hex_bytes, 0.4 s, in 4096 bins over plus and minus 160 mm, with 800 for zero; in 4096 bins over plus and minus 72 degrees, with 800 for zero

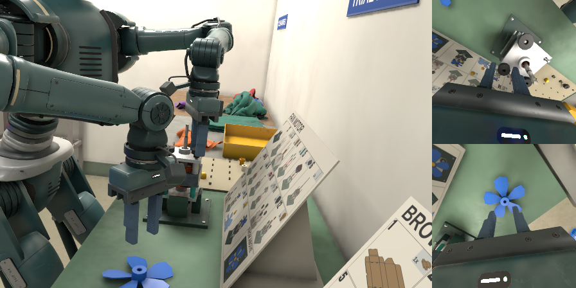R -90 325 579, 1 100 1, -60 1 -80, 36. L -16 244 828, 0 100 0, -30 0 95, 35. Base. Camera 421, 3 27 96, 99 -11 0

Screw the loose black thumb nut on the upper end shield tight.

800800800800800800AB67FF8008057F77F73C6FFF800800800
